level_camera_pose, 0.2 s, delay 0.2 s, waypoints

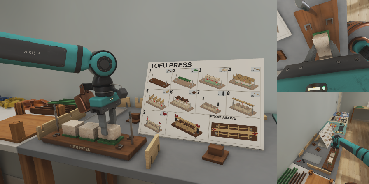R -121 268 660, 1 100 0, -46 0 -89, 42. Base. Camera 1185, -2 22 98, 100 7 0
R470567415501600500454500411042 B500500500

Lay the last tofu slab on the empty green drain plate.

R470568415499600500454500411041
